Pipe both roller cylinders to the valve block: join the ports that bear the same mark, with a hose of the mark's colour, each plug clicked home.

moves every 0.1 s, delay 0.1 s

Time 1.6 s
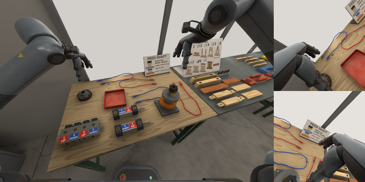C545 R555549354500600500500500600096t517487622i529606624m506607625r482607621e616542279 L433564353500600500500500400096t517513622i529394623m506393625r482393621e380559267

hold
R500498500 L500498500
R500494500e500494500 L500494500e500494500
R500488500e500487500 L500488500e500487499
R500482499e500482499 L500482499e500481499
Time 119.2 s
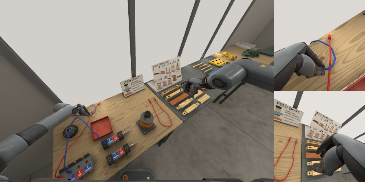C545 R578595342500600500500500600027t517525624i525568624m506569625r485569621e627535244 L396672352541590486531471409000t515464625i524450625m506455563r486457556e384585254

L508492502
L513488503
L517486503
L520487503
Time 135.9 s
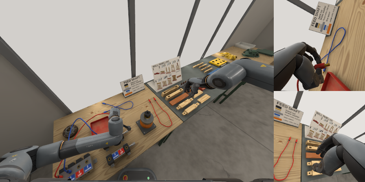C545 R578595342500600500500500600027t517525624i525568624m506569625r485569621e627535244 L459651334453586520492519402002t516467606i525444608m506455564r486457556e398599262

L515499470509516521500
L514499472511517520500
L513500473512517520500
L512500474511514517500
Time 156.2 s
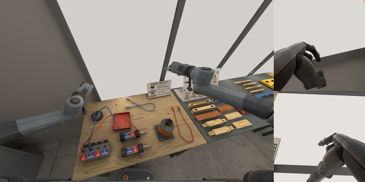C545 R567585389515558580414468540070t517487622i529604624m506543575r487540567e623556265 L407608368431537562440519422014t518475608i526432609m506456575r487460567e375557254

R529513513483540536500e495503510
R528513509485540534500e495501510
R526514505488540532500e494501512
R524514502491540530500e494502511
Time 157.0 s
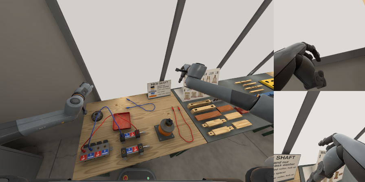C545 R589600393499594535547470583070t517487622i529604624m506543575r487540567e619557274 L407608368431537562440519422014t518475608i526432609m506456575r487460567e375557254

R518509490498535516500e495498508
R516507489499533512500e494498510
R514506488500531510500e494498510
R513505487500529508500e495500507
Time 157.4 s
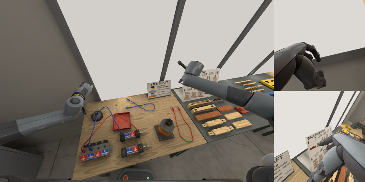C545 R596604389494594534588489546070t517487622i529604624m506543575r487540567e616556278 L407608368431537562440519422014t518475608i526432609m506456575r487460567e375557254

R511503487500526506500e495500507
R509502487501524504500e495498508
R508501488501521502500e496498506
R507500489500518501500e496500505
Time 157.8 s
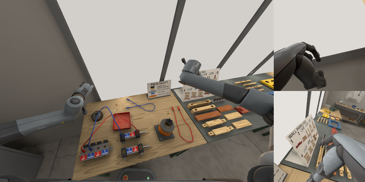C545 R601606383499593537600499507070t517487622i529604624m506543575r487540567e615556281 L407608368431537562440519422014t518475608i526432609m506456575r487460567e375557254

R506501490500515501500e497499504
R505500492501513500500
R504499493501510500500
R502499495500507500500
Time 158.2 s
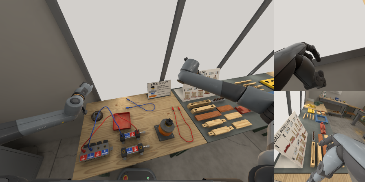C545 R604606379507593537599500483070t517487622i529604624m506543575r487540567e613556282 L407608368431537562440519422014t518475608i526432609m506456575r487460567e375557254

R501500497500504500500
R500500499500502500500
hold
hold
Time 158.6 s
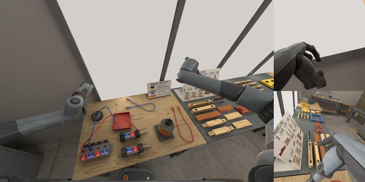C545 R605605377509592537597500476070t517487622i529604624m506543575r487540567e613556283 L407608368431537562440519422014t518475608i526432609m506456575r487460567e375557254

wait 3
R501500499
hold
hold
Ri500499500
R499506499t500506502i499494501
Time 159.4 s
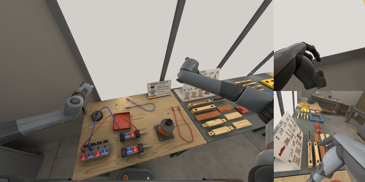C545 R605606377509592537597500476070t517487622i529604624m506543575r487540567e613556283 L407608368431537562440519422014t518475608i526432609m506456575r487460567e375557254

R497513498499500500500t500511502i499489501
R496520498498500501500t500512502i499491500e497504503
R495524498498500501500t500511500i499493499
R495526497t500510495i499494494
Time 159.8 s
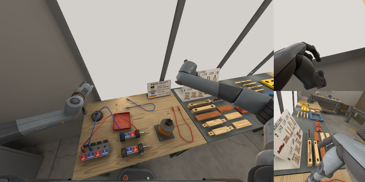C545 R604611376509593536597500476055t517497624i528592626m506543575r487540567e612558283 L407608368431537562440519422014t518475608i526432609m506456575r487460567e375557254

R495527496498500500500t500509491i499491488
R495527496t500511485i499489484
R495527497498500501500t500510487i499490488
R495527497498500501500t500510492i499490494
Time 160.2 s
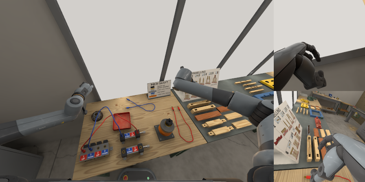C545 R602622375508594533597500476036t517510616i527581615m506543575r487540567e610563284 L407608368431537562440519422014t518475608i526432609m506456575r487460567e375557254

R495526497498500501500t500510497i499490499
R495526497t501503499i500496499m500500499e494509503
R495527497499500500500t501509497i499490496m500500497r500500498e494508503
R494527497498500501500t500501500i500498500m500501500r500501500
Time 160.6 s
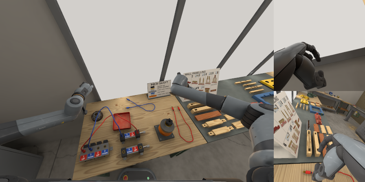C545 R600634374507595530597501475019t517521608i526569609m506543575r487540567e608568285 L407608368431537562440519422014t518475608i526432609m506456575r487460567e375557254

R495526496498500501500t500501500m500500501r500500501
R495526497t499500501r500500501
R495526497498500500500t500505499i499494498m500500499r500500499
R495527496t500501500i500501500m500501500r500500499
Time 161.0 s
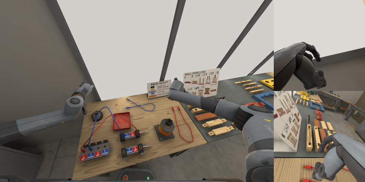C545 R598646372506596528597501475016t517523607i526567609m506544575r487540567e605573286 L407608368431537562440519422014t518475608i526432609m506456575r487460567e375557254

R495526497498500501500m500501500
R495526497498500501500t500499501m500500501r500500501
R495527497
R495527496498500500500e488510503
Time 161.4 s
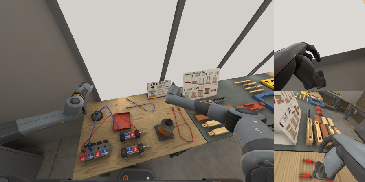C545 R595658371505597525597501475015t517525607i526567609m506544575r487540566e600578288 L407608368431537562440519422014t518475608i526432609m506456575r487460567e375557254

R495526497498500501500e488508503
R495526497498500501500
R495526497
R495520497499499500500
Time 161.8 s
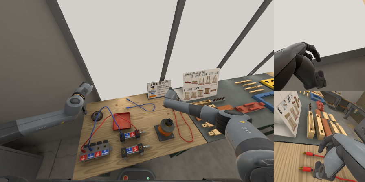C545 R593670370505597522597501475014t517525608i526568609m506544575r487540567e594583289 L407608368431537562440519422014t518475608i526432609m506456575r487460567e375557254

R497514498
R499508499
hold
R501500499 L501500500
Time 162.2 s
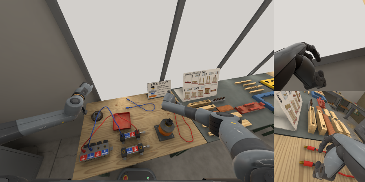C545 R592677369504598521597501476014t517525608i526568609m506544575r487540567e590587289 L407608368431537562440519422014t518475608i526432609m506456575r487460567e375557254

R501499499
hold
L499500500
R503500496500501500500 B501500502
